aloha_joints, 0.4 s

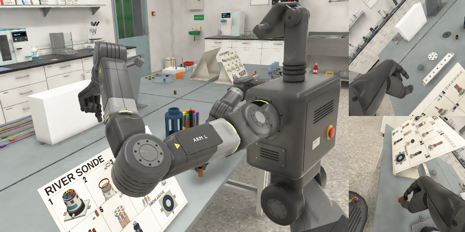R joints 85 11 -96 121 54 -58 43, 274 128 76, 0 0 -100, 26 97 0, 5, tips 15 32 125, 15 59 126, 6 45 64, -10 41 58, -21 41 53. L joints 141 89 -101 112 90 -90 22, 382 441 331, 0 0 -100, -100 0 0, 9, tips 15 -30 124, 15 -65 125, 6 -43 74, -10 -40 66, -22 -39 60. Torso joints 262. Base. Camera -345 830 626, 69 -64 -34, -69 -72 -3
[2.469, 1.553, -1.757, 1.948, 1.575, -1.573, 0.393, 0.10, 0.015, -0.030, 0.124, 0.015, -0.065, 0.125, 0.006, -0.043, 0.074, -0.010, -0.040, 0.066, -0.022, -0.039, 0.060, 1.486, 0.201, -1.682, 2.120, 0.947, -1.016, 0.752, 0.05, 0.015, 0.032, 0.125, 0.015, 0.059, 0.126, 0.006, 0.045, 0.064, -0.010, 0.041, 0.058, -0.021, 0.041, 0.053, 0.262, 0.000, 0.000, 0.000]

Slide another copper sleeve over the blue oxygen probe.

[2.469, 1.554, -1.757, 1.948, 1.575, -1.573, 0.392, 0.10, 0.016, -0.030, 0.124, 0.015, -0.065, 0.125, 0.006, -0.044, 0.074, -0.010, -0.040, 0.066, -0.021, -0.039, 0.060, 1.643, 0.343, -1.574, 2.119, 1.251, -0.994, 0.563, 0.00, 0.016, 0.042, 0.123, 0.017, 0.050, 0.124, 0.006, 0.044, 0.064, -0.010, 0.041, 0.058, -0.020, 0.040, 0.054, 0.262, 0.000, 0.000, 0.000]
